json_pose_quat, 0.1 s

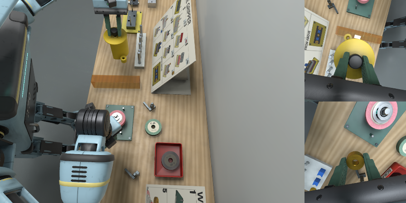R 371 -220 124, 0 -1 -100, 85 53 -1, 35. L 450 158 255, -7 -34 -94, -98 20 0, 27. Camera 480 -383 777, 10 40 -91, 98 -18 3
{"right": {"position": [0.371, -0.220, 0.124], "rotation": [0.001, 0.487, 0.874, -0.004], "gripper": 0.035}, "left": {"position": [0.450, 0.158, 0.255], "rotation": [0.136, 0.624, -0.762, 0.112], "gripper": 0.027}}

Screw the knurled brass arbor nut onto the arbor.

{"right": {"position": [0.379, -0.192, 0.132], "rotation": [0.001, 0.417, 0.909, -0.004], "gripper": 0.000}, "left": {"position": [0.449, 0.159, 0.255], "gripper": 0.000}}
